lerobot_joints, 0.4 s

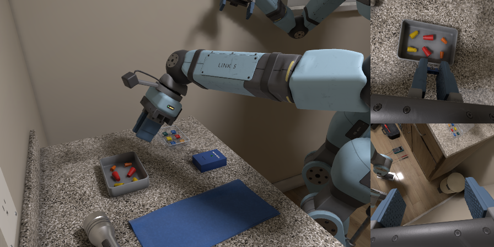R joints 38 21 -34 111 -102 89 -61, 518 -60 317, -7 73 -68, 87 38 32, 94. L joints 20 56 -34 97 21 -74 -104, 593 552 102, 43 43 -79, 71 -71 0, 18. Torso joints 495. Camera 279 1070 407, 34 -84 -43, -93 -36 -3
{"right_j1.pos": 37.7, "right_j2.pos": 21.5, "right_j3.pos": -33.7, "right_j4.pos": 111.3, "right_j5.pos": -102.3, "right_j6.pos": 89.4, "right_j7.pos": -60.9, "right_grip.pos": 100, "left_j1.pos": 19.9, "left_j2.pos": 55.6, "left_j3.pos": -33.8, "left_j4.pos": 96.6, "left_j5.pos": 20.5, "left_j6.pos": -73.5, "left_j7.pos": -103.9, "left_grip.pos": 19, "t1.pos": 495.3}

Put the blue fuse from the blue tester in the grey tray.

{"right_j1.pos": 37.7, "right_j2.pos": 21.5, "right_j3.pos": -33.7, "right_j4.pos": 111.2, "right_j5.pos": -102.3, "right_j6.pos": 89.4, "right_j7.pos": -61.0, "right_grip.pos": 100, "left_j1.pos": 24.4, "left_j2.pos": 53.1, "left_j3.pos": -34.6, "left_j4.pos": 89.7, "left_j5.pos": 20.9, "left_j6.pos": -70.9, "left_j7.pos": -108.2, "left_grip.pos": 0, "t1.pos": 495.3}
